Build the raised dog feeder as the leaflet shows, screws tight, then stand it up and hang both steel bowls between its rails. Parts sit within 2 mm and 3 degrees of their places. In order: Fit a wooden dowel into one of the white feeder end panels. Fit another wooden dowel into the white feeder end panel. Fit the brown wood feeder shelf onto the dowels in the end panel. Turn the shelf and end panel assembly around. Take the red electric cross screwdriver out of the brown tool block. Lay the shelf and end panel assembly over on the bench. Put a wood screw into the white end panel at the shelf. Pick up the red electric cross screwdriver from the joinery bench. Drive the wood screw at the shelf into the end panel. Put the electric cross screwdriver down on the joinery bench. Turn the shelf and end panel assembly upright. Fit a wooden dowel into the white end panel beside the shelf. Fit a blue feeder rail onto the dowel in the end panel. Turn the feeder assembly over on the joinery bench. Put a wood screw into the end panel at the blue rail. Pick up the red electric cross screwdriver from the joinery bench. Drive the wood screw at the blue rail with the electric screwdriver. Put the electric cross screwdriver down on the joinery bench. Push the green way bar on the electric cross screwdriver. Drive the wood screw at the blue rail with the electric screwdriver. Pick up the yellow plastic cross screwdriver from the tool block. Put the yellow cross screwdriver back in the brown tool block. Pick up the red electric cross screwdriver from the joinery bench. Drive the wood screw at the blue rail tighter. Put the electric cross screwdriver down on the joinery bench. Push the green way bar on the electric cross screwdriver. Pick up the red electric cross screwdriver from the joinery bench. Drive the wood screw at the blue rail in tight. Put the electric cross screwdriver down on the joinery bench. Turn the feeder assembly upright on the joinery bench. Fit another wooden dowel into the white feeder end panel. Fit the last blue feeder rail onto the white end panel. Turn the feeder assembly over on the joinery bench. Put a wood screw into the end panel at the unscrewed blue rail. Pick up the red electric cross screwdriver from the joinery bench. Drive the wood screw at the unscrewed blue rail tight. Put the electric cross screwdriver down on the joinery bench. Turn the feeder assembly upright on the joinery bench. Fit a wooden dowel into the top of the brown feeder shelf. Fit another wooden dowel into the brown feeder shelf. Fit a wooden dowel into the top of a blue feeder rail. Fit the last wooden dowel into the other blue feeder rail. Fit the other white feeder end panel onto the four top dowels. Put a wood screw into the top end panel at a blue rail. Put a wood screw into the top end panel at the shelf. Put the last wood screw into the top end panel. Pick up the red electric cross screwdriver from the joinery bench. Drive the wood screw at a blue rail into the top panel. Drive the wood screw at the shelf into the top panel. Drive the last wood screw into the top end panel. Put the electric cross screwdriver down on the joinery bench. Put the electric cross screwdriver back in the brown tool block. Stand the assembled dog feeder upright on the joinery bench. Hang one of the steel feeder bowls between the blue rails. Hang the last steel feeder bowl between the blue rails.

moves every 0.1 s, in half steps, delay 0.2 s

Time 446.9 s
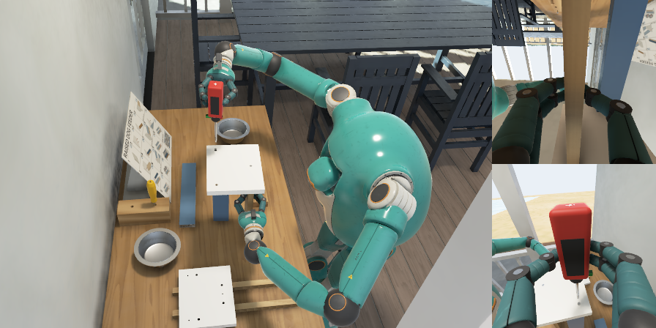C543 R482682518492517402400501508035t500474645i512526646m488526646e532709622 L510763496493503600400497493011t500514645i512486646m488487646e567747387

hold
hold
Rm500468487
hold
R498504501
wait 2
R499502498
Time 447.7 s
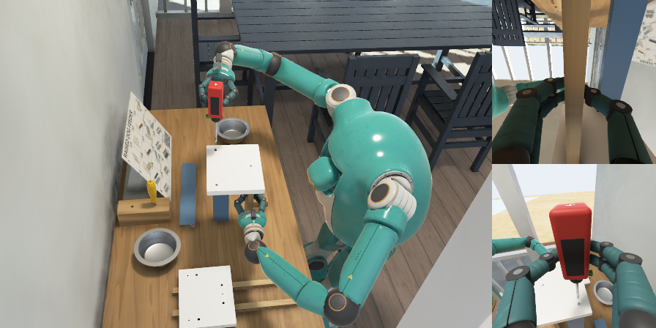C543 R482682518492517402400501508035t500474645i512526646m488526646e532710622 L510763496493502600400497493011t500514645i512486646m488487646e567747387

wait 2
R500504500
R497510500
R494514499500500497500
R494516499
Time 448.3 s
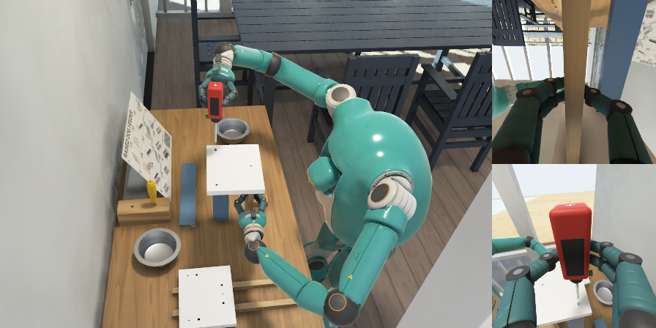C543 R482683518492517402400501508035t500474645i512526646m488526646e532710622 L510763496493502600400497493011t500514645i512486646m488487646e567747387

R497514500
R497508500
hold
R500500500
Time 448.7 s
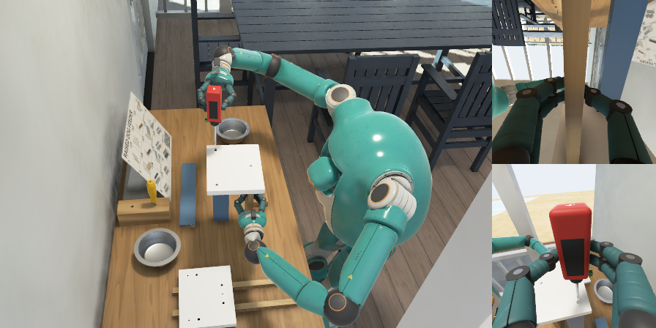C543 R481686517492517402400502508035t500474645i512526646m488526646e532712622 L510763496493502600400497493011t500514645i512486646m488487646e567747387

hold
hold
Rt500538481i500468486m500468486
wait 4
R500498500
hold
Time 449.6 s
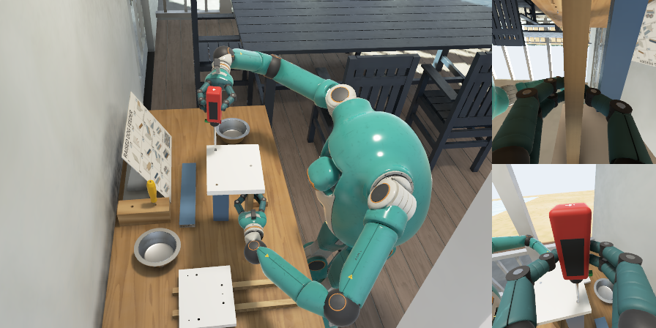C543 R481686517492517402400502508035t500474645i512526646m488526646e532712622 L510763496493502600400497493011t500514645i512486646m488487646e567747387

hold
R500498500
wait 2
R502502499
R503504500
R501506502
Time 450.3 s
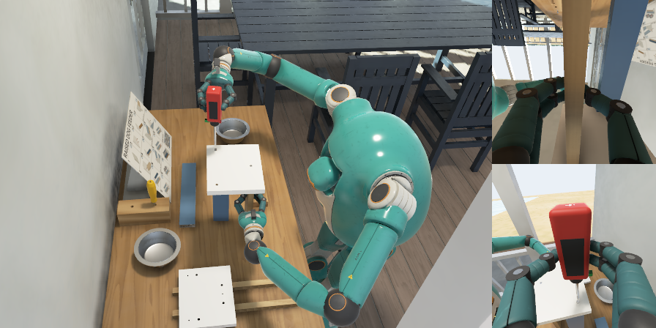C543 R481686517492517402400502508035t500474645i512526646m488526646e532712622 L510763496493502600400497493011t500514645i512486646m488487646e567747387

R501508502
R502508499
R502506499
R500506497503500500500
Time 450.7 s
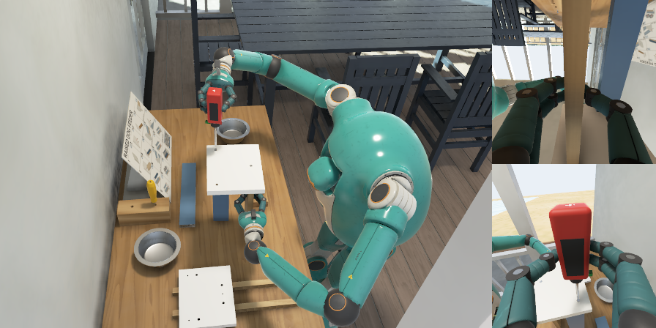C543 R481688518492517402400502508035t500474645i512526646m488526646e532712623 L510763496493502600400497493011t500514645i512486646m488486646e567747387

R500508497
R500508497500500500500
R499508498t500538482m500468486
R499512498
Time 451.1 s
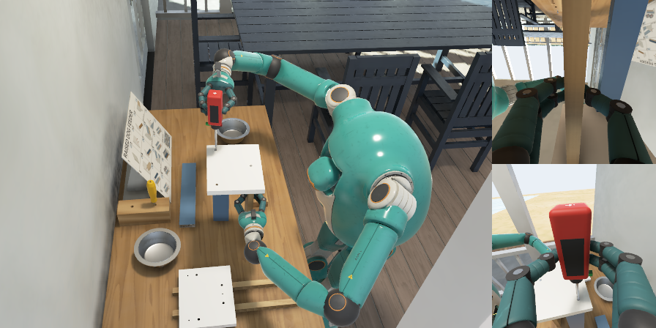C543 R482689517492518402400502508035t500474645i512526646m488526646e532713623 L510763496493502600400497493011t500514645i512486646m488487646e567747387

R500514500
R500516500
R498518501
Rt500541480i500471488m500471488
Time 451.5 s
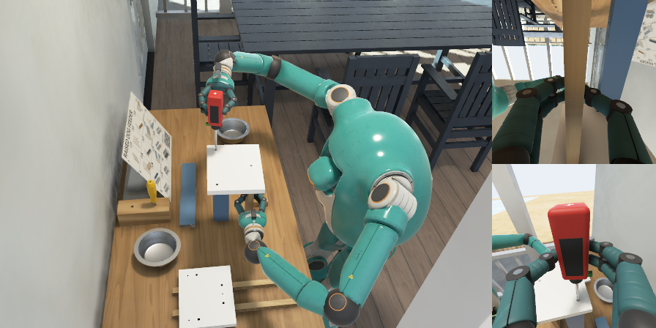C543 R482690517491517402400501509035t500472646i512524645m488524644e533714623 L511763496493502600400497493011t500514645i512486646m488486646e567747387

hold
Ri500473490m500472489
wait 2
R498514497502492499500
R498514497502488499500
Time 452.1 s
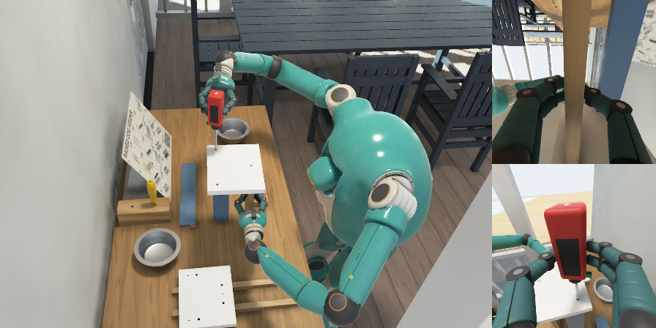C543 R481690518491516402400501510035t500471646i512523644m488523644e533714624 L511763496493502600400497493011t500514645i512486646m488486646e567747387

R498514497504484499500
R496514498504480499500
R496516498502476499500
R496520498504476499500t500542477m500473491
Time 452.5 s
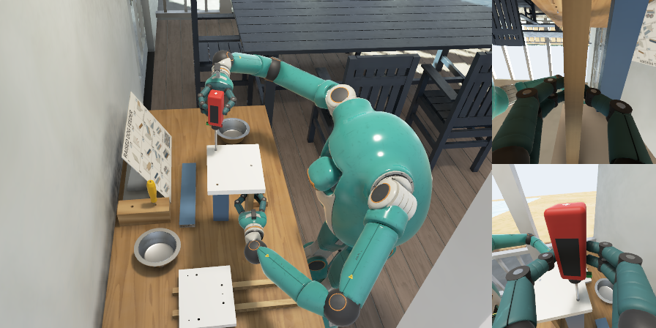C543 R481690518495516401400501505035t500471646i512523644m488523644e531715622 L511763496493502600400497493011t500514645i512486646m488486646e567747387

R496516498504482499500
R496518498504488499500
Rt500539480i500469488m500469488
hold
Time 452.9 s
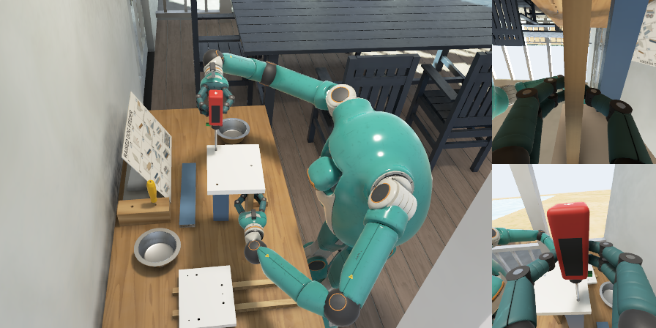C543 R481690518509516402400501491035t500473645i512525646m488526645e527717616 L510763496493502600400497493011t500514645i512486646m488487646e567747387

hold
R499514498502498499500
hold
hold
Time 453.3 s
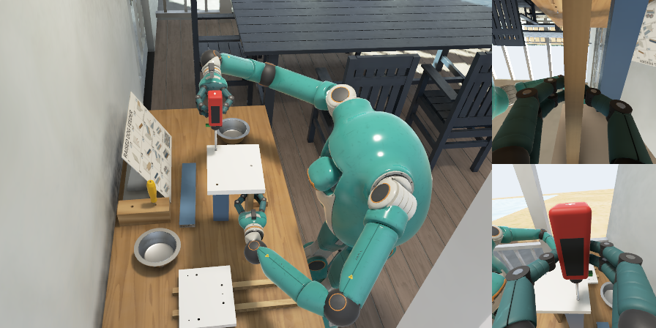C543 R481690518511517402401501489035t500474645i512526646m488526646e526717615 L510763496493502600400497493011t500514645i512486646m488487646e567747387

R498518497
R499520498 Lt500464477i500531482m500527486
R497520500
hold
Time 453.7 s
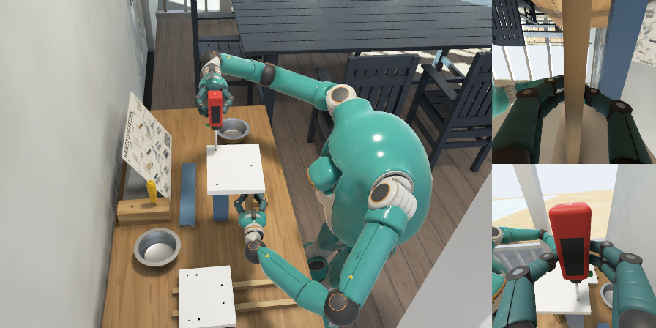C543 R481690517511516402401501489035t500474645i512526646m488526646e526717615 L510763496493502600400497493011t500514645i512486646m488487646e567747387

R496522498504492499500
R495520496504480499500
R492520496504462499500
R488520494503446498500t500540479i500470488m500470488
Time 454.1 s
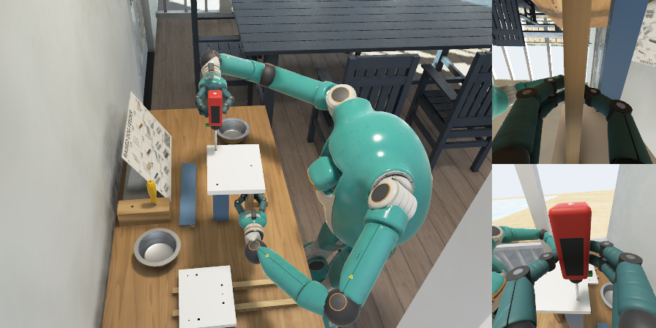C543 R481690518516516403401501484035t500474645i512526646m488526646e524717613 L511763496493503600400497493011t500514645i512486646m488487646e567747387

R490520493503446498500
R494520495503460500500
R498520497504476502500
hold
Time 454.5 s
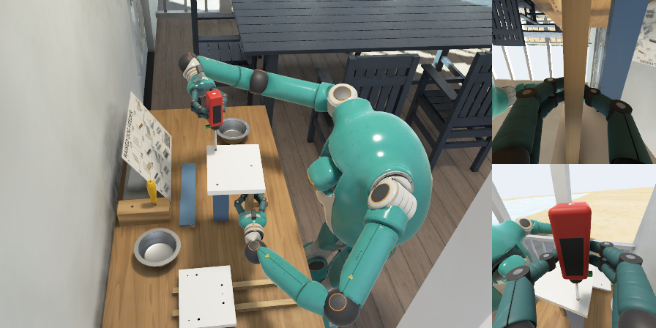C543 R480690517544516412411501455035t500474645i512526646m488526645e517715598 L511763496493502600400497493011t500514645i512486646m488486646e567747387

R498520497504494499500
hold
hold
R499514498
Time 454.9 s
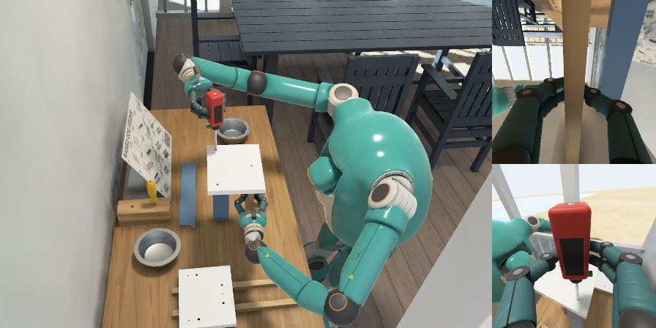C543 R480690517550516415414501450035t500474645i512526646m488526645e514712592 L511763496493502600400497493011t500514645i512486646m488486646e567747387

R499510498
hold
hold
R498506501
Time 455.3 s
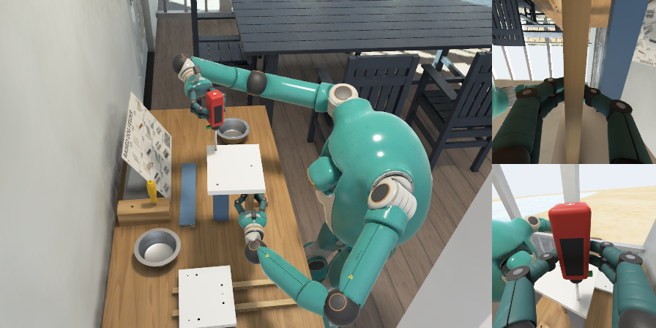C543 R480690517550517415414502450035t500474645i512526646m488526645e514712592 L511763496493502600400497493011t500514645i512486646m488486646e567747387

R497500500
R499494498501502502500
R502486499500508500500
R504484502500522500500e519502550
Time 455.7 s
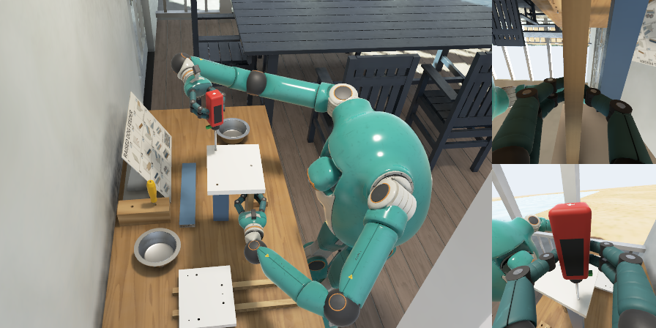C543 R480690517550518415414502449035t500474645i512526646m488526646e514712591 L510763496493503600400497493011t500514645i512486646m488486646e567747387

R507490502500534500500e532512578
R508496504500546500500
R505502504500552500500
R507500502498554501500
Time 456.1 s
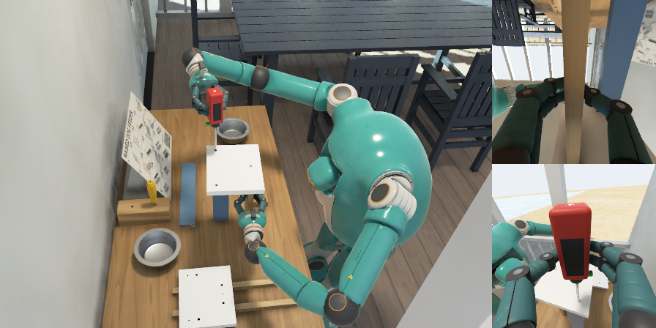C543 R481688517533518407406502467035t500474645i512526646m488526646e518712601 L510763496493503600400497493011t500514645i512486646m488486646e567746387

R508502501500554500500
R508500501499552498500
R508500501497546500500
R507502500498536501500
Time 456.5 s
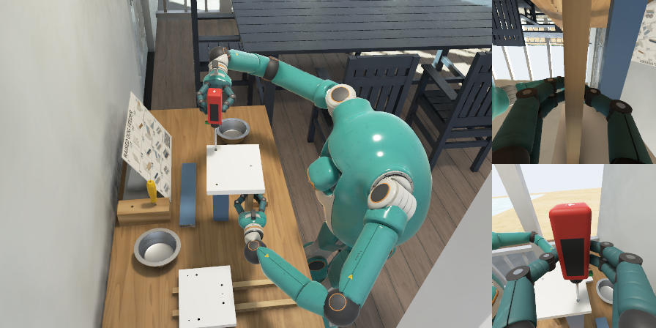C543 R481688517494518402400502506035t500474645i512526646m488526646e530713620 L510763496493503600400497493011t500514645i512486646m488486646e567747387

R504500499500528500500e537452527
R503500500500518500500
R501498502500508500500
hold
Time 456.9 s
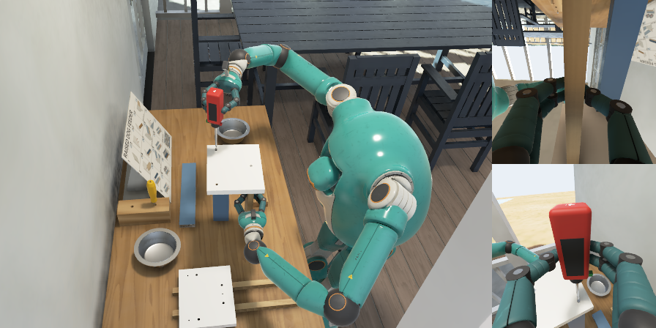C543 R482688517470518406405502531035t500474645i512526646m488526646e540704629 L510763496493503600400497493011t500514645i512486646m488486646e567747387

hold
hold
hold
hold
R500504500498502501500
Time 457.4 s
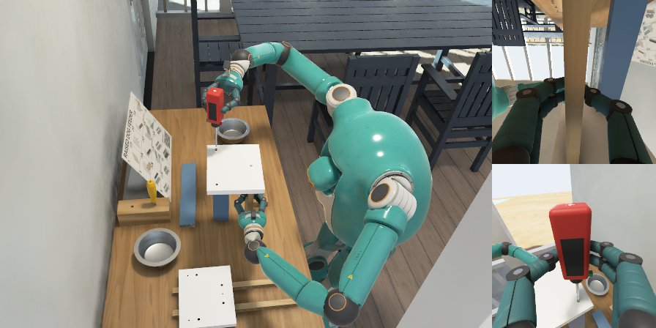C543 R482688517468518407406502533035t500474645i512526646m488526646e541702630 L510763496493502600400497493011t500514645i512486646m488486646e567747387

R501510502
R501518502498500501500
R501522502
R500522500
